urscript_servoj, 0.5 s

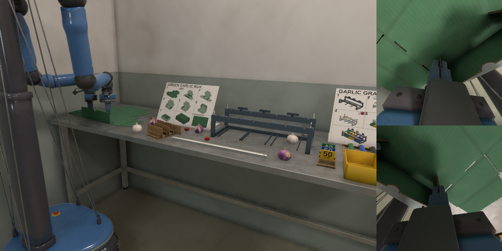R joints -28 3 91 1 -93 -24, 412 -38 65, 1 3 -100, 79 -62 -1, 2. L joints -17 -2 94 -1 -93 -33, 406 117 55, -1 1 -100, -76 -65 0, 6. Torso joints 821. Base. Camera -747 -1230 435, 85 45 -27, 47 -88 1
servoj([-0.4800, 0.0460, 1.5906, 0.0196, -1.6185, -0.4248]) # right
rq_move(249) # right
servoj([-0.3001, -0.0322, 1.6468, -0.0104, -1.6288, -0.5677]) # left
rq_move(238) # left
set_torso([0.821])
set_base([0.000, 0.000, 0.0000])

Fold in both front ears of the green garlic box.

servoj([-0.5237, 0.0309, 1.5887, -0.0019, -1.6210, -0.6540]) # right
rq_move(255) # right
servoj([-0.3251, -0.0620, 1.6897, 0.0023, -1.6320, -0.8102]) # left
rq_move(255) # left
